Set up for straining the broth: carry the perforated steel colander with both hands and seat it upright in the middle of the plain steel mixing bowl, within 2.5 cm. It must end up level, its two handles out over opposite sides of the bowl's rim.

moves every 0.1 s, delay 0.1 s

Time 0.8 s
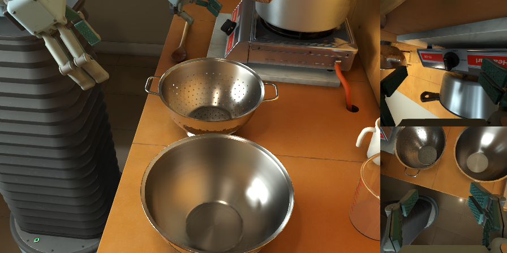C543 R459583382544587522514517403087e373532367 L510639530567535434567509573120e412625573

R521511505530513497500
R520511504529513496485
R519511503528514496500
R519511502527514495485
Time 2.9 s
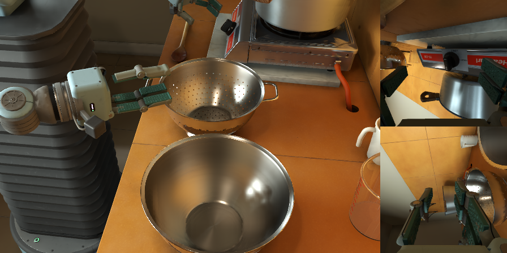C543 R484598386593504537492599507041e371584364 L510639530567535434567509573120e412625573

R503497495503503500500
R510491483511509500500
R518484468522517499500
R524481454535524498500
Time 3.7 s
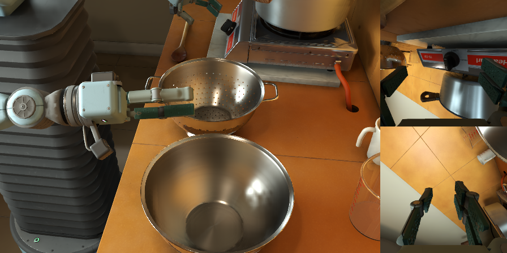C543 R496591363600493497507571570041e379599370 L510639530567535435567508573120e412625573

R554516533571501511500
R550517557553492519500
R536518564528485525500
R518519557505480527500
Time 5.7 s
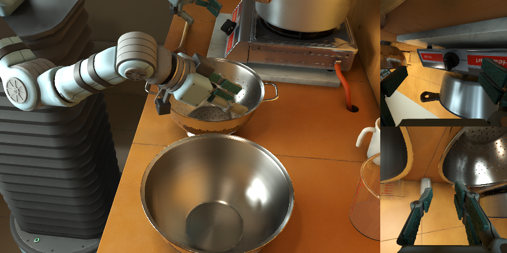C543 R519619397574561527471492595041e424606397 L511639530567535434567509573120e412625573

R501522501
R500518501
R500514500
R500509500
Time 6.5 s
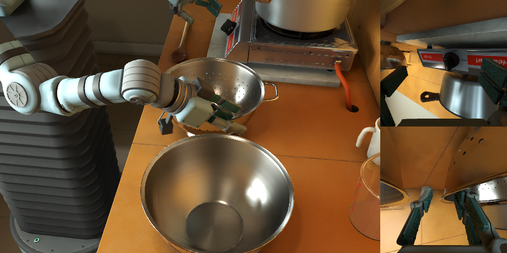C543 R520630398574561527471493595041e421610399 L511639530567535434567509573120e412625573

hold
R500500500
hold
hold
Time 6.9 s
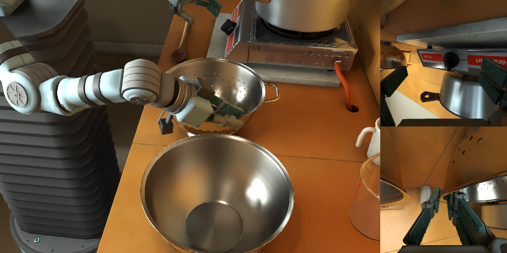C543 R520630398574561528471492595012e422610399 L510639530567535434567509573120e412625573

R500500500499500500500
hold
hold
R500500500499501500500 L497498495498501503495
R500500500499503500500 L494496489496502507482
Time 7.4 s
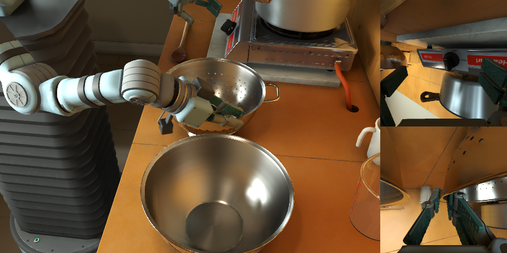C543 R520630398574561528471492595012e421610399 L510639530567535434567509573120e412625573

R500501500499507500500 L490493479492503513500
R500501501499509500500 L488492470489503518475
R500501502499511500500 L486491463485503523500
R500501502499514500500 L487490456482502526470
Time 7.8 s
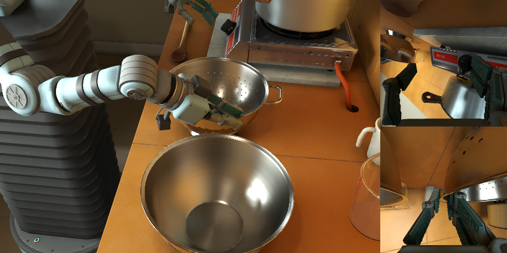C543 R519630398576561521480492598012e420613400 L506636520557539428565532569087e414625570

R500501503499516500500 L490490453481500528500
R499501505499518501500 L495491451482499528472
R499501506499519501500 L500491451483496528500
R500501507499519501500 L505490453483493528478
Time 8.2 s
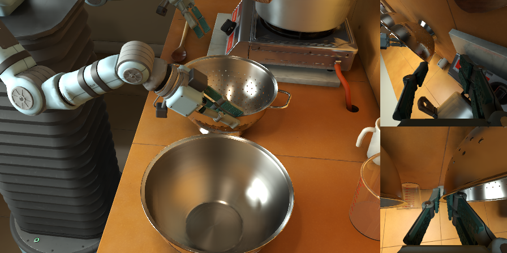C543 R519630400579561501504492600012e419618407 L503633501543538418544570556050e420628557

R500501508499518501500 L510489455483490527500
R499501509499518501500 L513489457483488527493
R499501511500518501500 L513489464486488523500
R500501512500518501500 L511490471488488520500
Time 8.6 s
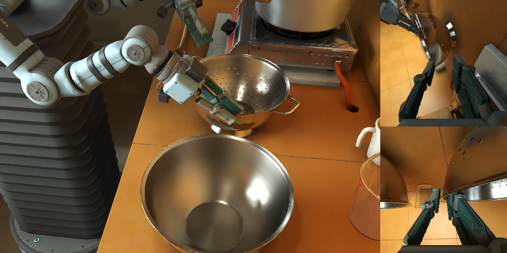C543 R518630403577561480530492595012e420621419 L507628483541534415505592539033e426627540

R500501513500517502500 L508493479491491514500
R500501512500515502500 L505495487494494509500
R500501511500512502500 L503498494497497505500
R501501509500509502500
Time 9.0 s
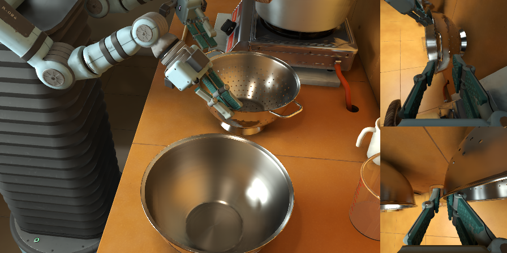C543 R518630407570561462553492585012e423621434 L510626475544532416484595528033e428626531

R501501507500506501500
R501501504500504501500
hold
hold
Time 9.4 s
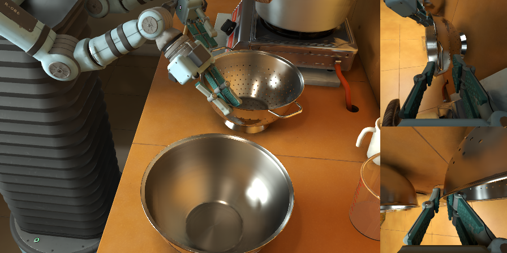C543 R518630410566561457560492580012e425619439 L510626475544532417483595528033e428625530

R501501500
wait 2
L501500499
L503501497
L505503494
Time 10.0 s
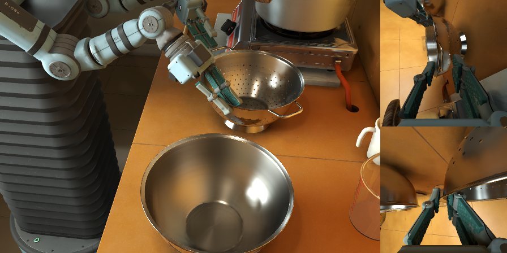C543 R518629410566561457560492580012e425619440 L510626474544532417483595528033e428625530

L506504491
L507504489
L508505488
L508505489
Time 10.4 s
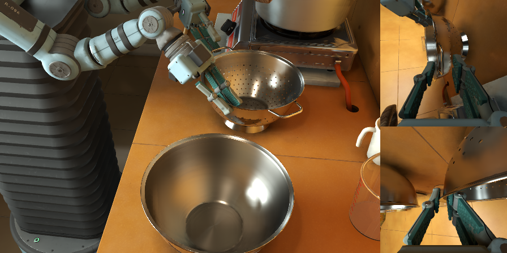C543 R518629410566561457560492580012e425619440 L513627470544532416483595528033e429624528

L507504491501499499500
L504503494
L503501496
L502501498
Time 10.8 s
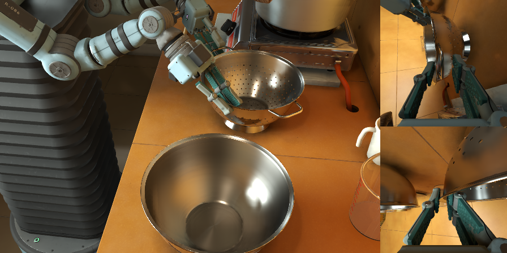C543 R518630410566561457559492580012e425619440 L515629467545532417484595528033e431622525

hold
hold
L501500500500500500468
hold
hold
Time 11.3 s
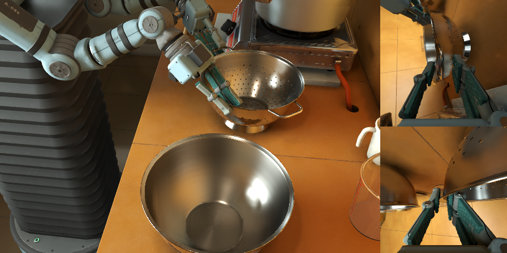C543 R518630410566561457559492580012e425619440 L515629467545533417484595528031e431622524

hold
L500501501
hold
hold
hold
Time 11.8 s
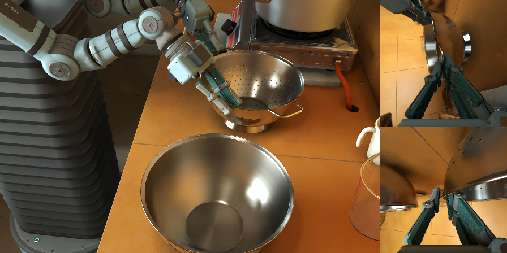C543 R518630410567561457559492580012e425619440 L515629466545532417484595528005e431622524

R501501500499501502528
hold
hold
hold
hold
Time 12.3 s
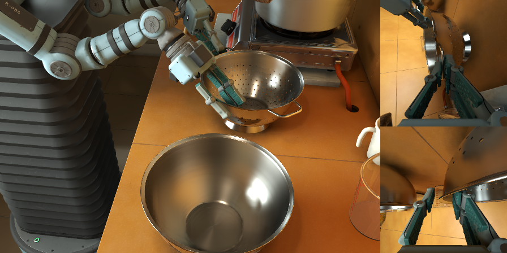C543 R518630410566561456560493580040e425618440 L515629467545532417484595528005e431622524

hold
R500497500
R500494500
R499487498500499499500
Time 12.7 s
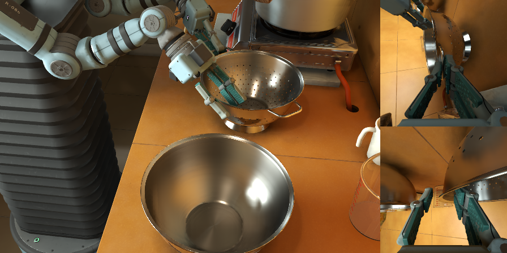C543 R518629410565561456560493580040e426618440 L515629467545533417484595529005e431622524

R498479494501497498500
R497475486500493497500
R495474477499488497500
R492480468497483498500
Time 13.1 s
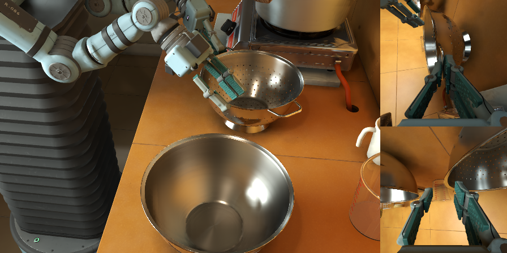C543 R517621406570560461554492584040e426618436 L515629467545532417484595528005e431622524

R489489462494478499500
R487499461492478501500
R487506463491479502500
R489508471493483502500
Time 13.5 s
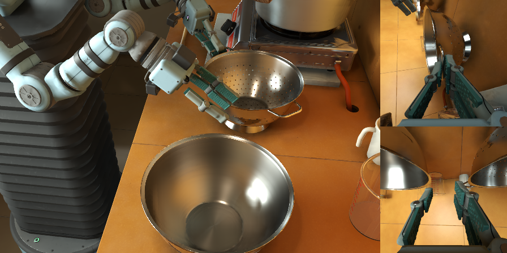C543 R512617391579557478528499596040e419619412 L515629467545533417484595529005e431622524

R492508479494487502500
R495505488496493501500
hold
hold
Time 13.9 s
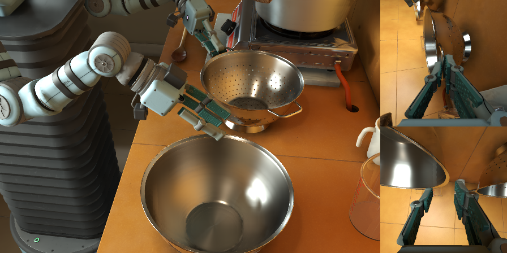C543 R510620384581557486512507599040e411617398 L515629467545532417484595528005e431622524

hold
R501502500
R501504500
R501507500
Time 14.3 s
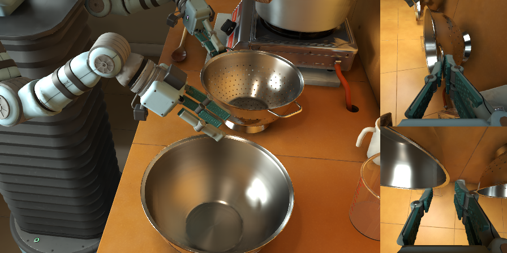C543 R510620384581557486512507599040e411617397 L515629467545532417484595528005e431622524

R502510500
R503513501
R503515501
R503514501
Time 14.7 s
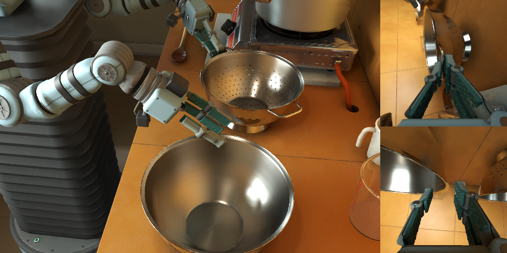C543 R511625384581557486512507599040e411618399 L515629467545532417484595528005e431622524

R502511500
R501508500
R501506500
hold
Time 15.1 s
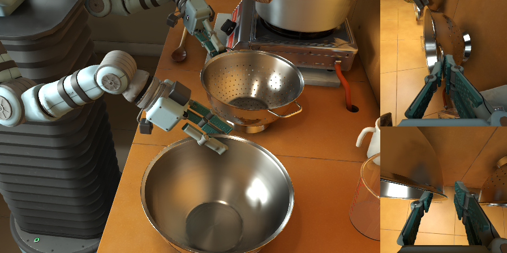C543 R511629384581557486512507599040e410620400 L515629467545532417484595528005e431622524

hold
hold
R500500500500500500460
hold
hold
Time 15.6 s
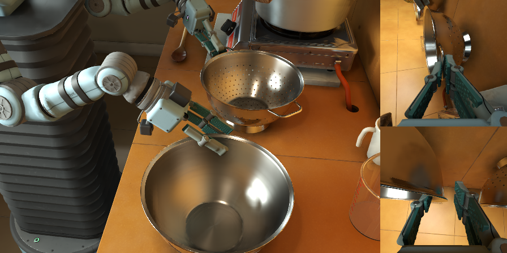C543 R512630384581557486512507599039e410620400 L515629467545532417484595528005e431622524

hold
R500499500
hold
hold
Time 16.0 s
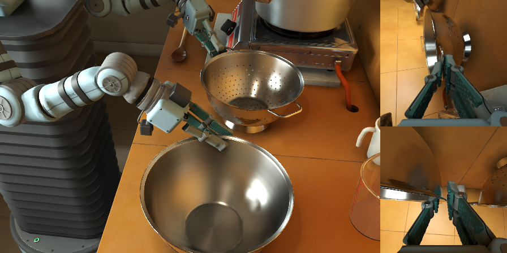C543 R512630384581557486512506599013e410620400 L515629467545532417484595528005e431622524

hold
hold
hold
R500498501
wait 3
